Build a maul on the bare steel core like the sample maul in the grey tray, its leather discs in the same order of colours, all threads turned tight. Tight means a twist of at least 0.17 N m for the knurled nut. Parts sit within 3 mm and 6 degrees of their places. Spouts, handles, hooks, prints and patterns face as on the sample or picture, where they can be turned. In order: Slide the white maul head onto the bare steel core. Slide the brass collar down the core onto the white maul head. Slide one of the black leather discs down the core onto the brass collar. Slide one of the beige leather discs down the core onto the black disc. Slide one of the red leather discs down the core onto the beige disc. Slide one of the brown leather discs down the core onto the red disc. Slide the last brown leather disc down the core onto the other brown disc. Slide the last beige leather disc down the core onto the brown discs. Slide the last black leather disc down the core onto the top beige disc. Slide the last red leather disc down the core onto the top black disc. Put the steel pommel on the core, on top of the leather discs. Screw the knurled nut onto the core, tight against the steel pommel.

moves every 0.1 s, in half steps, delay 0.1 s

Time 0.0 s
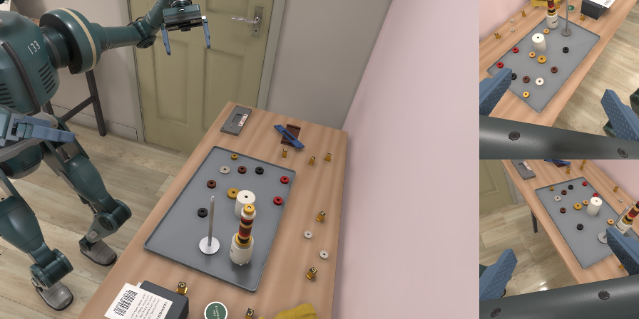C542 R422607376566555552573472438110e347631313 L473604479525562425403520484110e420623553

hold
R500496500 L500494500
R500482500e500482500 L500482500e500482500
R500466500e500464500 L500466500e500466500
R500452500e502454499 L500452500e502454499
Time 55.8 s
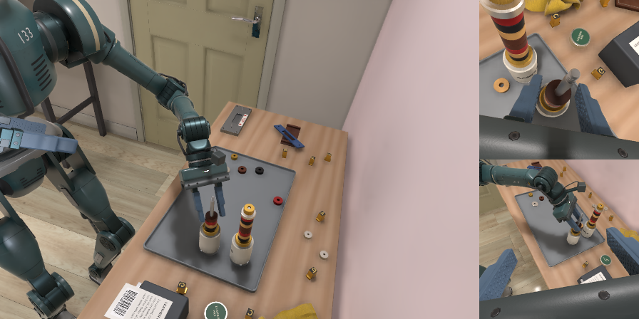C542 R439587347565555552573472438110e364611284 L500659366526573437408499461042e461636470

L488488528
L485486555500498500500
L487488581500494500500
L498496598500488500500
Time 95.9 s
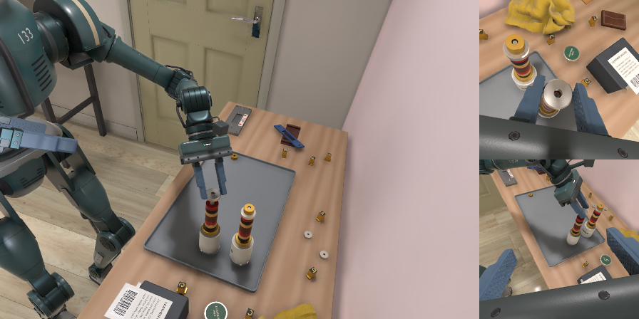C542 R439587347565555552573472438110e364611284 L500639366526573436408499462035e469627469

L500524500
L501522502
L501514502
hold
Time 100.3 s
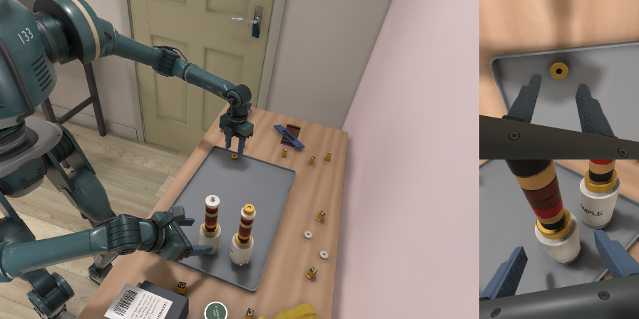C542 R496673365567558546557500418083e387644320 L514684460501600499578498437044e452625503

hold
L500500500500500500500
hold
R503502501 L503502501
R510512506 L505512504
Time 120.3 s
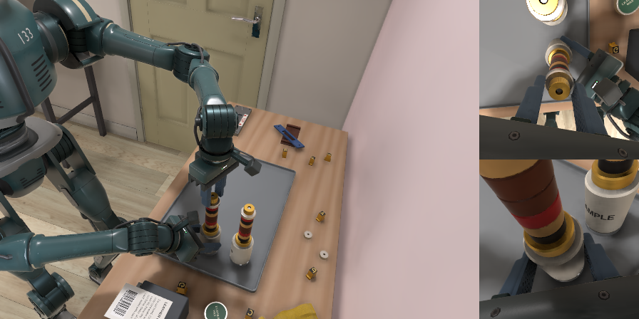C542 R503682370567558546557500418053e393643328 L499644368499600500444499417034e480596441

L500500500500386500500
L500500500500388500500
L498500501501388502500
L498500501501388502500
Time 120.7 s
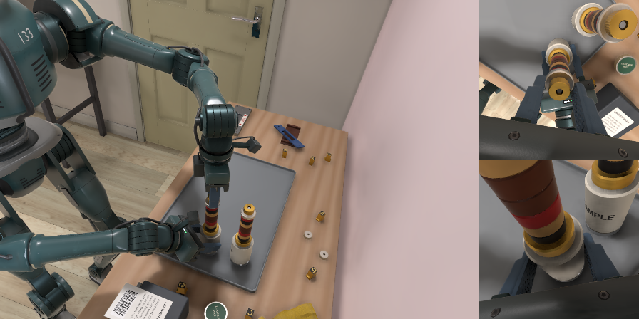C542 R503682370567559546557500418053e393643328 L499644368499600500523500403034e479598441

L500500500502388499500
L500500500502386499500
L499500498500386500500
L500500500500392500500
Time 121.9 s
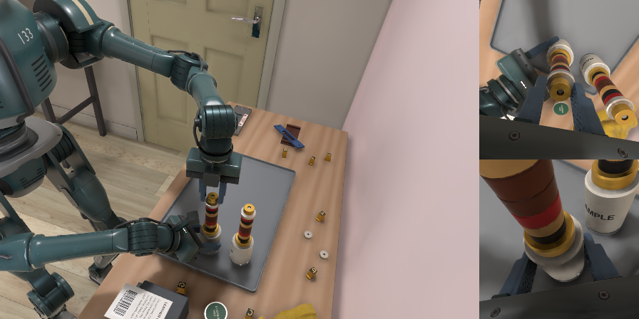C542 R503682370567559546557500418053e393643328 L499644368499600500599501488030e479601440

L500500500500614500500
L500500500500614500500
L500500500500614500492
L500500500500614500500
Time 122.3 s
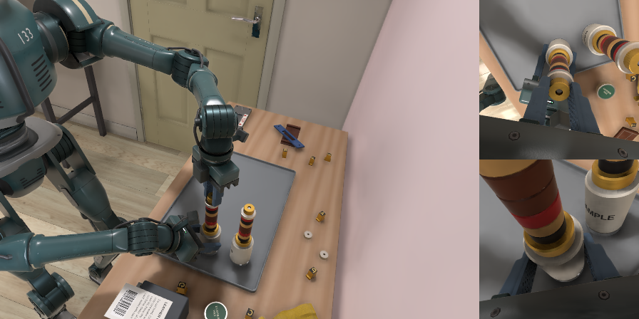C542 R503682370567558546557499418053e393643328 L499644368500600500550500414023e479599440

L500500500500614500500
L500500500500614500500
L498500501500614500500
L498500501500614500500
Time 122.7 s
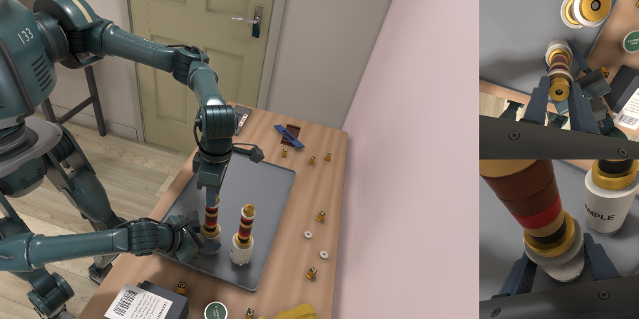C542 R503682370567558546557499418053e393643328 L499644368500600500470500405023e480597441

L500500500500616500500
L500500500501614502500
L500500500501614502500
L498500501500614500500
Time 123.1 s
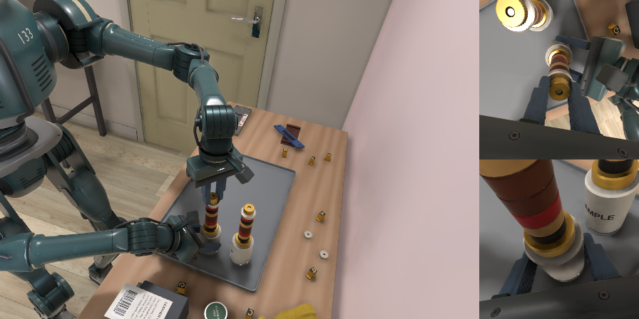C542 R503682370567558546557500418053e393643328 L499644368500600500409500458023e480595441

L498500501500614500500
L500500500501614502500
L500500500501614502500
L498500501500614500500
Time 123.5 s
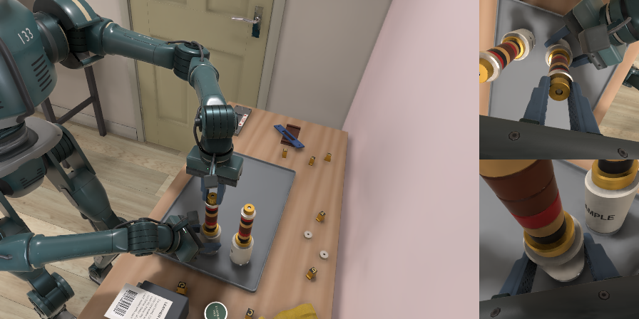C542 R503682370567558546557499418053e393643328 L499644368500600500404500529023e480594441

L498500501500614500500
L500500500500614500500
L500500500501616502500
L500500500500614500500
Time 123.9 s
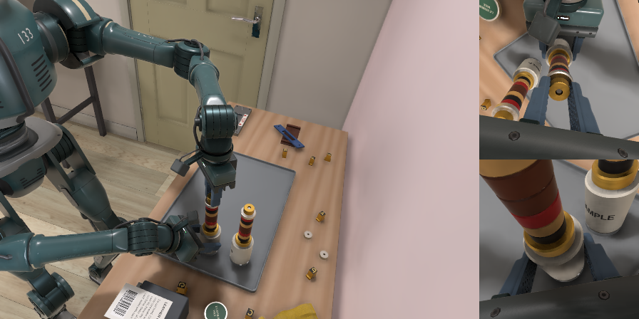C542 R503682370567558546557499418053e393643328 L499644368500600500467500595023e480593441

L500500500500614500500
L500500500500614500500
L500500500500614500500
L500500500500614500500
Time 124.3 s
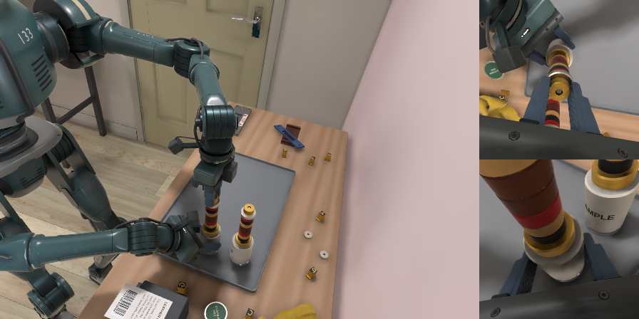C542 R503682370567558546557500418053e393643328 L499644368499600500548500588023e480592441

L500500500500608500500
L499500498500568500500
L500500500500526500500
hold
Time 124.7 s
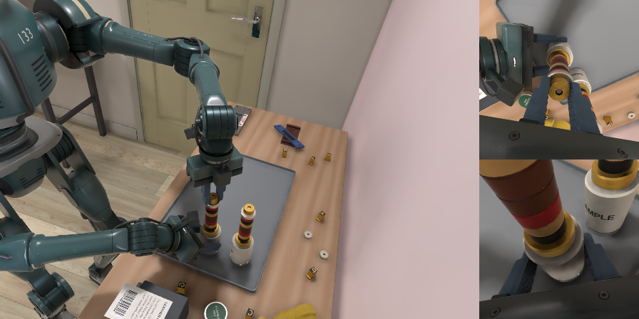C542 R503682370567558546557500418053e393643328 L499644368499600500590501544023e480591441

hold
L500500500500454500510
L500500500500408500500
L500500500500386500500
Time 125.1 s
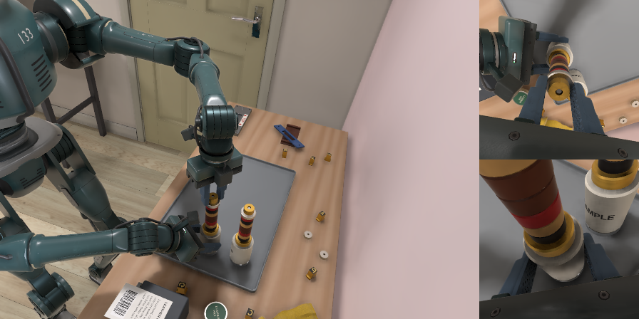C542 R503682370567559546557500418053e393643328 L499644368499600500578500563033e480591441

L500500500500386500500
L498500501500386500500
L498500501500386500500
L500500500500388500500
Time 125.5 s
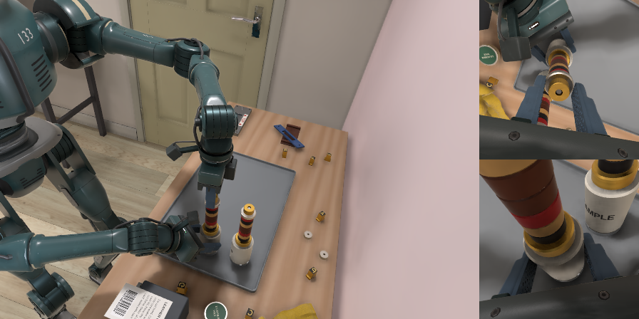C542 R503682370567559546557500418053e393643328 L499644368499600500506500600033e480592441

L500500500500386500500
L500500500500386500500
L500500500500386500500
L500500500500386500500
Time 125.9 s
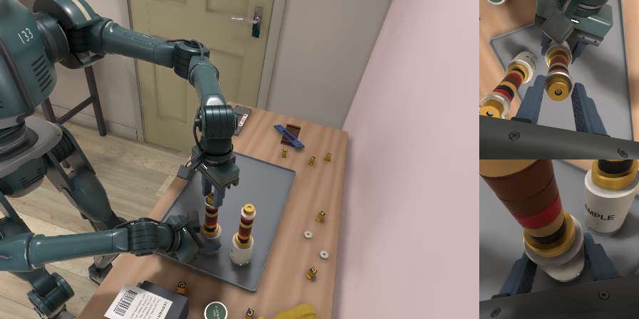C542 R503682370567559546557500418053e393643328 L499644368499600500431500572033e480593441

L500500500500386500500
L500500500500386500500
L500500500500386500500
L500500500500386500500
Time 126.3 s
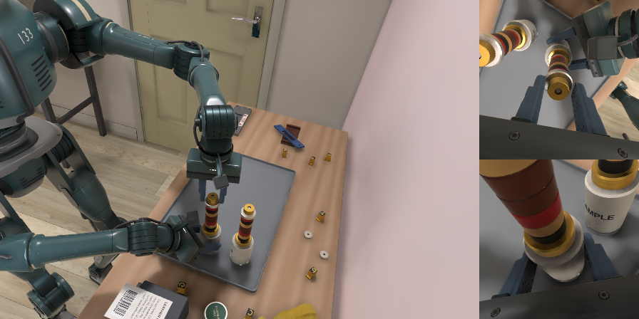C542 R503682370567559546557500418053e393643328 L499644368499600500400499497033e480594441

L500500500500386500500
L500500500500386500500
L500500500500386500500
L500500500500386500500
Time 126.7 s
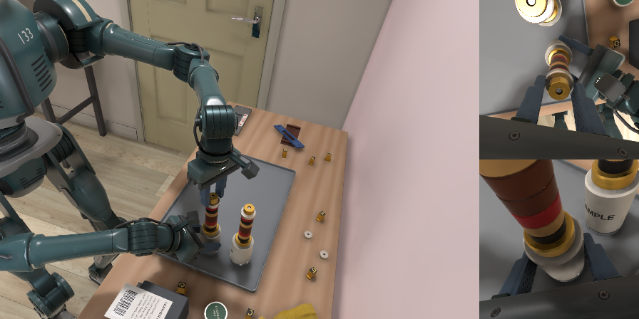C542 R503682370567559546557500418053e393643328 L499644368499600500435500424033e480595441

L500500500500386500500
L500500500500386500500e498514497
L500500500500386500500
L500500500501386502500
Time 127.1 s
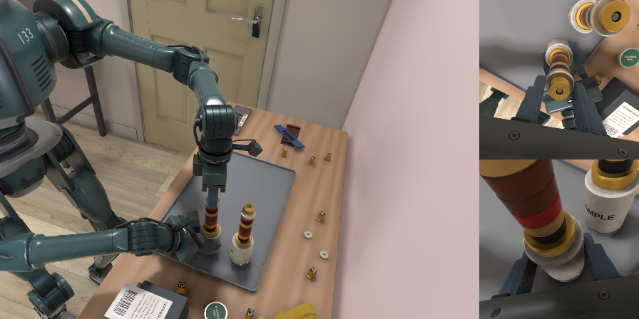C542 R503682370567559546557500418053e393643328 L499644368499600500512500401033e480597441

L500500500500386500500
L500502500500386500500
L500500500500386500500
L500500500501388502500
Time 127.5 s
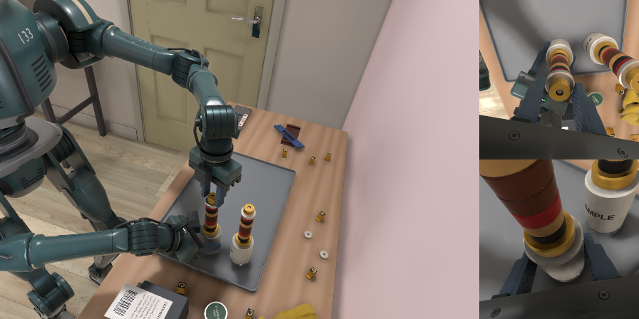C542 R503682370567558546557500418053e393643328 L499644368499600500576500435033e479599441

L500500500501394502500
L500500500500432500500
hold
L500500500500496500500
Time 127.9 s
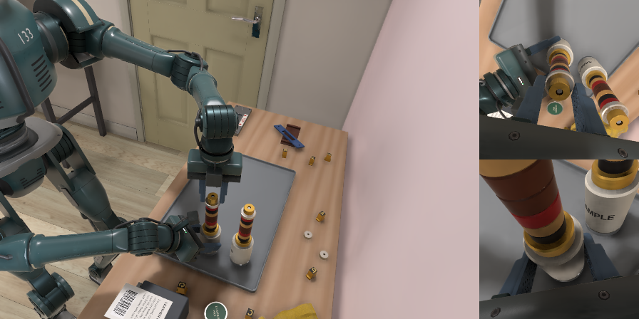C542 R503682370567559546557500418053e393643328 L499644368499600500600501500033e479601440

hold
L500500500500508500484
L500500500500546500500
L500500500500588500500
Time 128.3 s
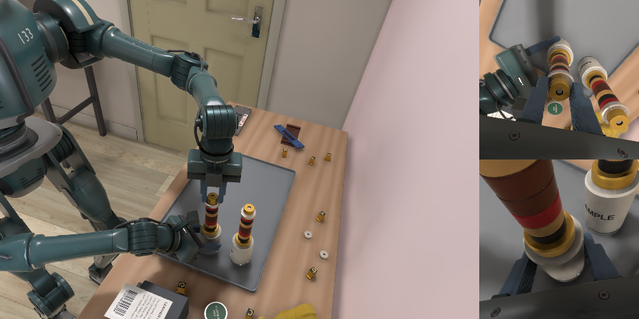C542 R503682370567558546557499418053e393643328 L499644368499600500600501495024e479601440

L500500500500610500500
L498500501500614500500
L498500501500614500492
L499500498500614500500
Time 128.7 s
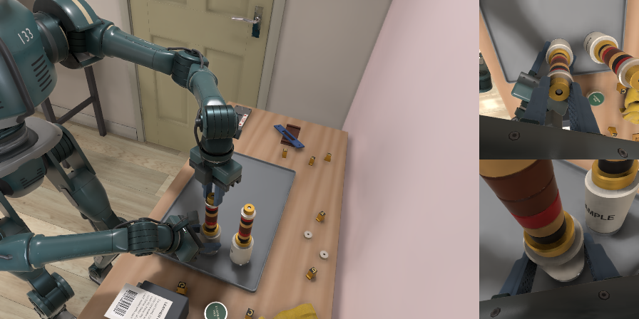C542 R503682370567559546557499418053e393643328 L499644368499600500574501433023e479599440

L499500498500614500500
L500500500500614500500
L498500501498614501500
L500500500498614501500
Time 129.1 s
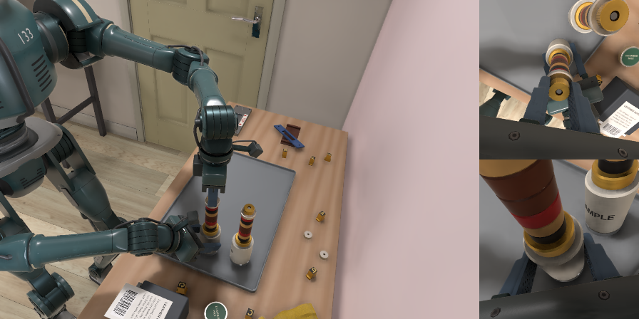C542 R503682370567558546557499418053e393643328 L499644368499600500500500400023e480597440

L500500500500614500500
L499500498500614500500
L498500501498614501500
L498500501498614501500
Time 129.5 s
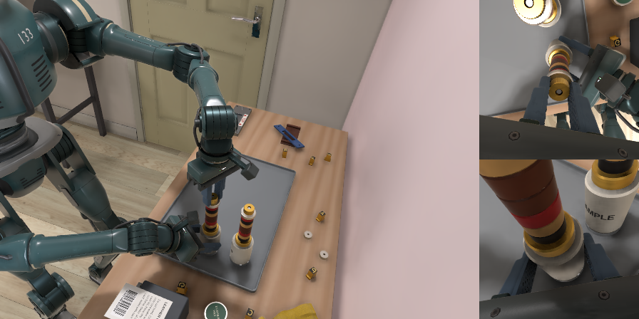C542 R503682370567558546557499418053e393643328 L499644368500600500426500433023e480595441

L500500500498614501500
L500500500501614502500
L500500500501612502500
L498500501498614501500
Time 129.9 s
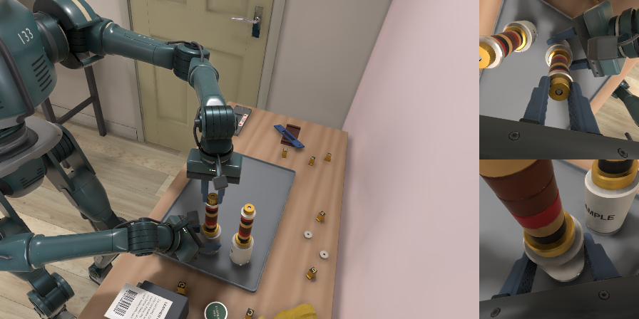C542 R503682370567559546557500418053e393643328 L499644368500600500402500520023e480594441

L498500501498614501500
L500500500501614502500
L500500500501614502500
L500500500500614500500
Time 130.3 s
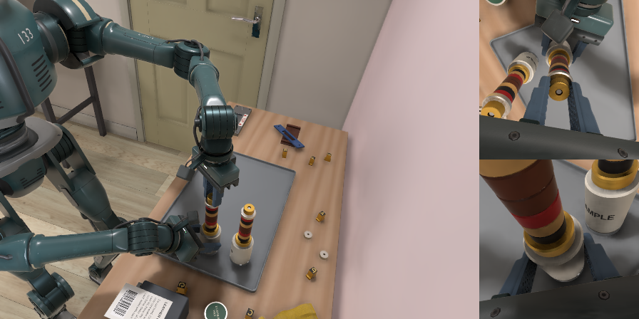C542 R503682370567559546557500418053e393643328 L499644368500600500440500580023e480593441

L498500501500614500500
L500500500500614500500
L500500500500614500500
L500500500500614500500
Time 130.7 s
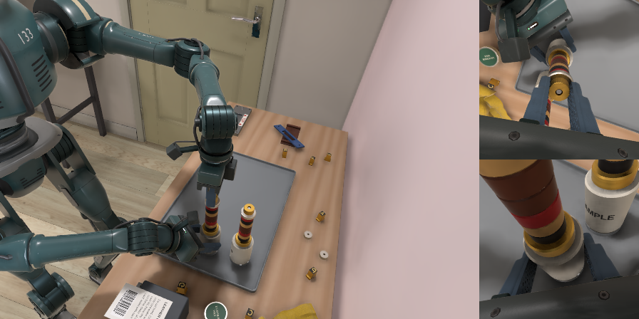C542 R503682370567559546557499418053e393643328 L499644368500600500529500596023e480592442

L500500500500614500500
L500500500500606500500
L500500500500566500500
L500500500500526500500
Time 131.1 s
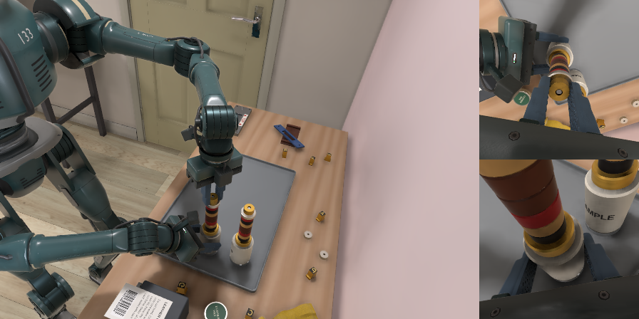C542 R503682370567559546557500418053e393643328 L499645368499600500588501548023e480592442

hold
hold
L500500500500452500510
L500500500500406500500
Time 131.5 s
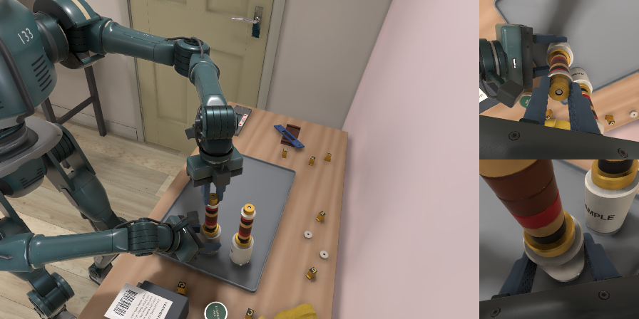C542 R503682370567558546557500418053e393643328 L499645368499600500589501546023e480591442

L500500500500388500500
L499500498500386500500
L499500498500386500500
L500500500501386502500
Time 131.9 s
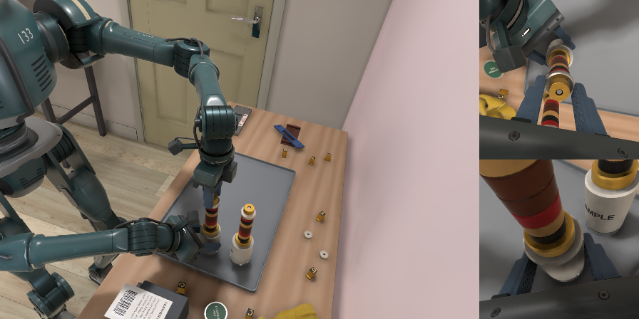C542 R503682370567559546557500418053e393643328 L499644367500600500527500596033e480592441

L501500502501386502500
L500500500500386500500
L500500500500386500500
L500500500500386500500
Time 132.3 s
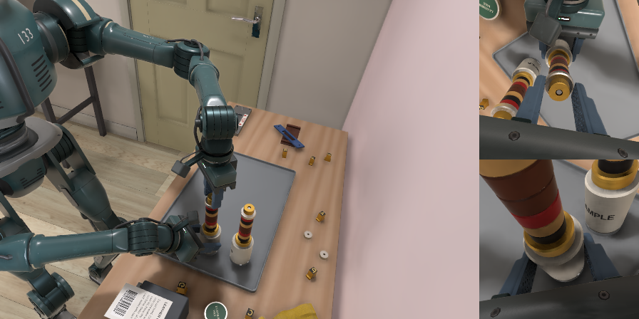C542 R503682370567559546557500418053e393643328 L499644367499600500447499585033e480593441

L501500502500386500500
L500500500500386500500
L500500500500386500500
L500500500500386500500
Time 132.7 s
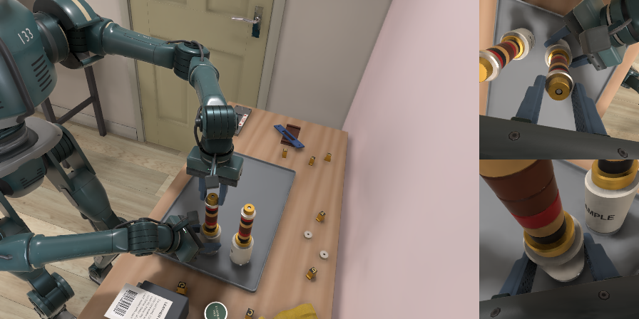C542 R503682370567559546557500418053e393643328 L499644368499600500404499528033e480594441

L500500500500386500500
L500500500500386500500
L500500500500386500500
L498500501501388502500
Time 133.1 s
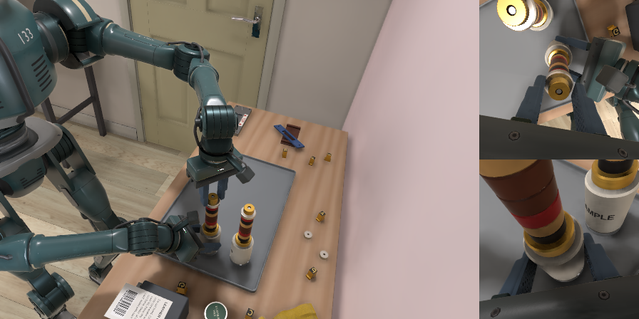C542 R503682370567559546557500418053e393643328 L499644368499600500421499439033e480595441

L500500500501386502500e497516495
L500500500502386499500
L500502500502386499500
L500500500500386500500
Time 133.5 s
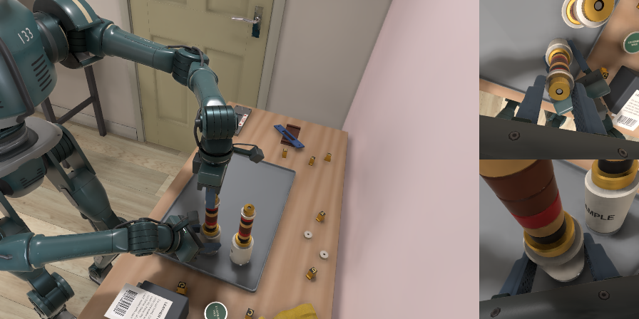C542 R503682370567559546557500418053e393643328 L499644368499600500492500400033e480597441

L500500500500386500500
L500500500500386500500
L500500500500386500500
L500500500500386500500
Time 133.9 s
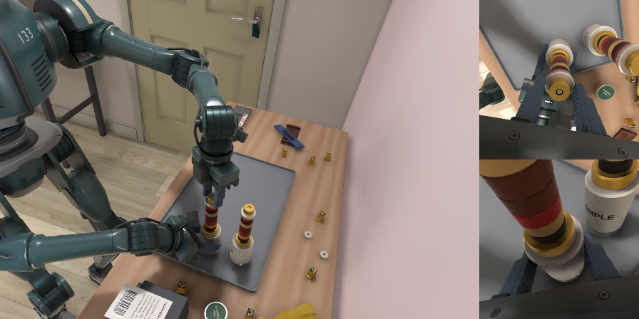C542 R503682370567558546557500418053e393643328 L499644368499600500568500427033e479599440

L500500500500386500500
L500500500500394500500
L500500500500432500500
hold
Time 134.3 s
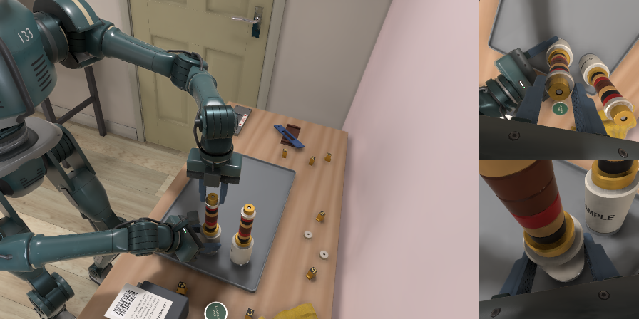C542 R503682370567559546557500418053e393643328 L499644368500600500600500496033e479601440

L500500500500496500500
hold
hold
L500500500500546500484
L500500500500594500500
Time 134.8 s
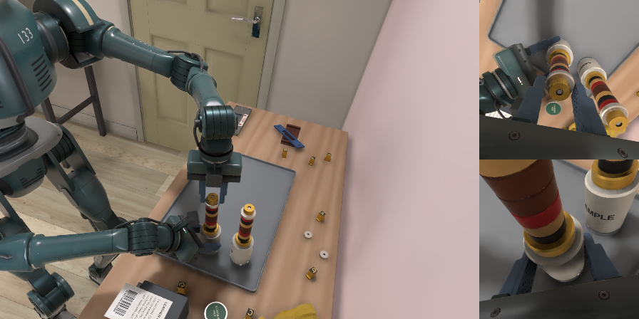C542 R503682370567559546557500418053e393643328 L499644368500600500600500500033e479601440

L500500500500614500500
L500500500500614500500
L498500501500614500500
L498500501500614500492
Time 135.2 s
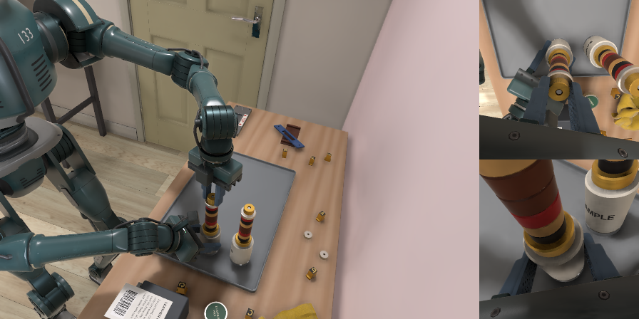C542 R503682370567558546557499418053e393643328 L499644368500600500581500441024e479599440

L499500498500614500500
L500500500501614502500
L500500500500614500500
L498500501500614500500
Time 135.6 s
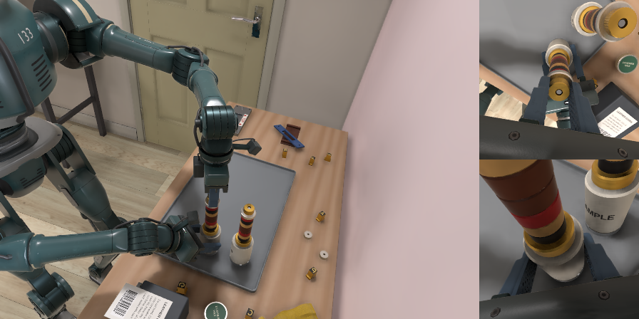C542 R503682370567558546557499418053e393643328 L499644368499600500511500401024e480597441

L498500501500614500500
L500500500500616500500
L500500500500614500500
L500500500500614500500
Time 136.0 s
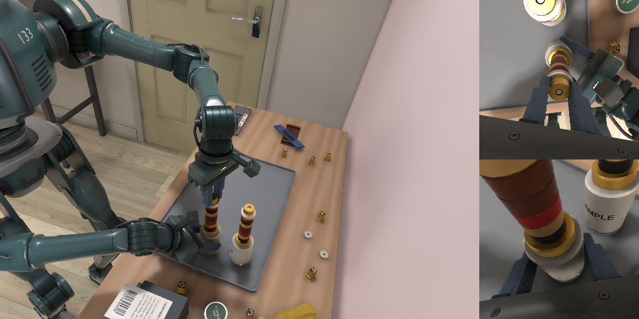C542 R503682370567558546557499418053e393643328 L499645368500600500434500425024e480596441

L500500500500614500500
L500500500500610500500
L500500500500584500500
R500500500500500500500 L500500500500492500500
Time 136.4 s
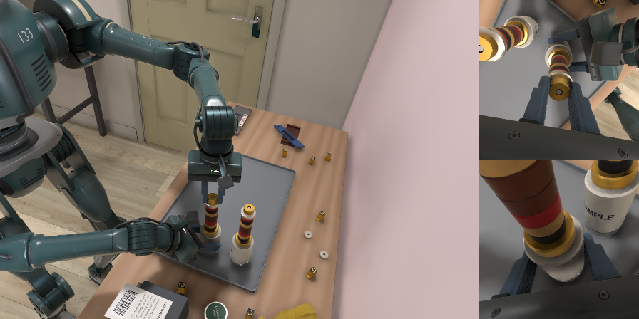C542 R503682370567558546557499418053e393643328 L499645368499600500400499507024e480594441

hold
hold
hold
hold
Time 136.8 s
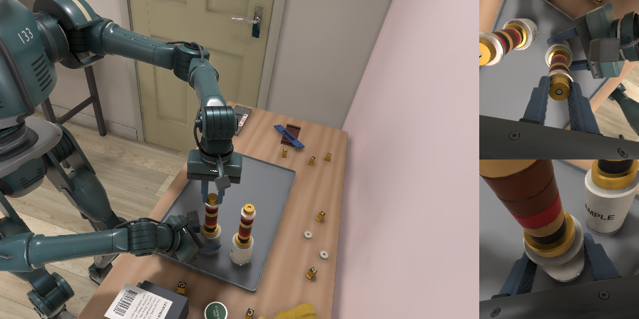C542 R503682370567558546557500418053e393643328 L499645368499600500400499504023e480594441

L500500500500522500490
L500500500500546500500
L500500500500556500500
L500500500500558500500
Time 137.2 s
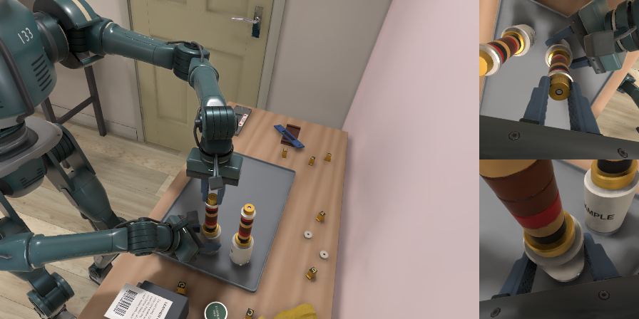C542 R503682370567558546557499418053e393643328 L499645368499600500403499524023e480594441

L499500498500558500500
L499500498498554501500
L499500498498536501500
L500500500500516500500
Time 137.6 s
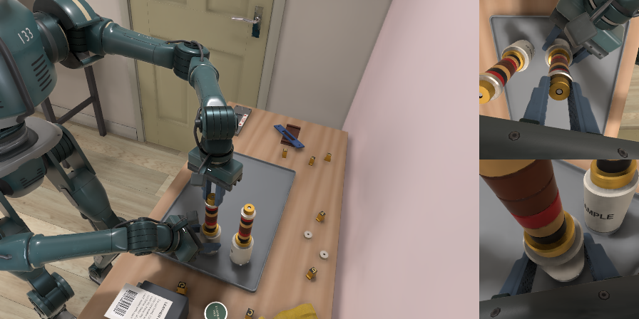C542 R503682370567558545556500417053e393643328 L499645368499600500419499558023e480594441

hold
hold
R500500500500496500530 L500500500500502500527
hold
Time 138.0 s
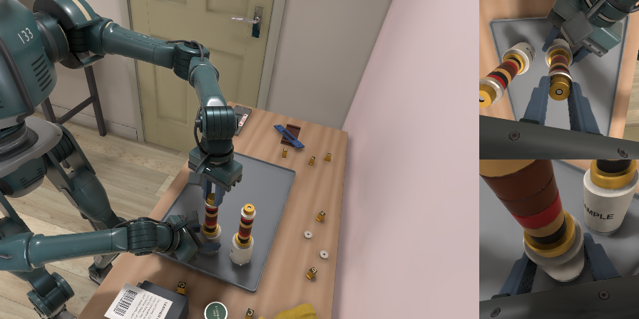C542 R503682370567558545556500417053e393643328 L499645368499600500420499560023e480594441

L500500500
hold
hold
hold
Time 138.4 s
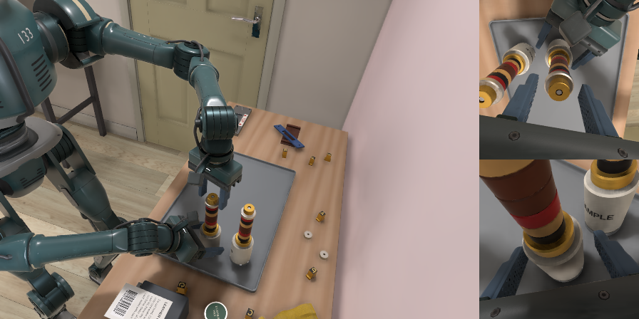C542 R503682370567558546557500418083e393643328 L499645368499600500421499561050e480594441

R493494495500502500500 L500490500
R479482484500504500500 L500476500500496500500
R461468472 L495460503499492498500
R444454463 L486450512494488494500
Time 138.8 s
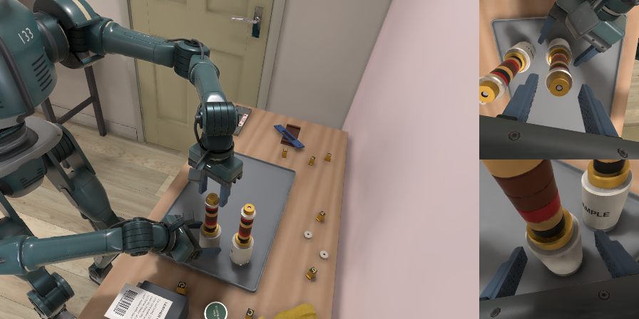C542 R501680367568558545556499417083e391644326 L499641368499600500420500560050e480593441

R436446456 L471456526490488490500
R437444458500500500500 L456474539484490484500
R445452465 L448490546482490480500
R460466474 L450496545483492482500
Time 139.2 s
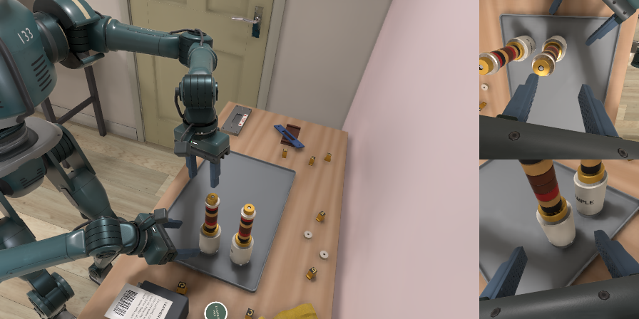C542 R487668359568558545555499417083e379644315 L492634374509599491416513552050e482590452

R478480485 L458496535485494486500
R492492493 L470498524490496490500
L485500513495498496500
L494500506497498499500
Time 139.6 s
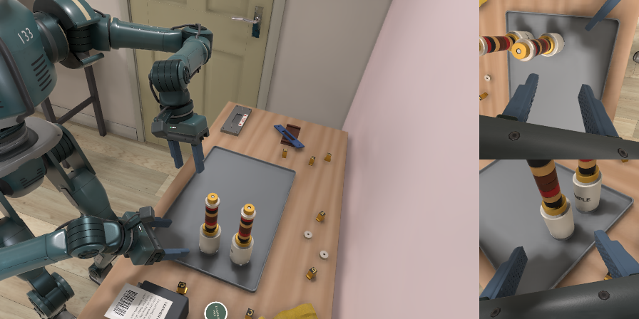C542 R483665356568558545556499417083e374643310 L484633381520596482415526547050e481591466

hold
hold
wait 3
L502502499
hold
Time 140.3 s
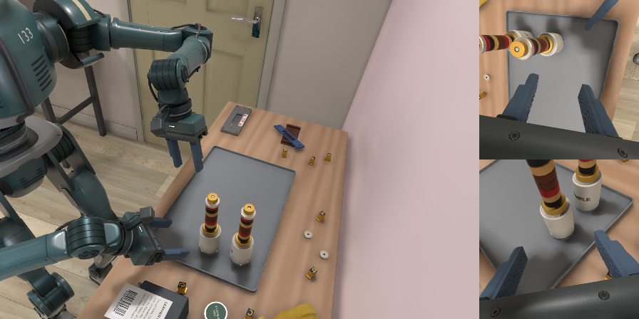C542 R483665356568558545556500417083e374643310 L484633381520596481415526546050e481592467

hold
hold
hold
hold
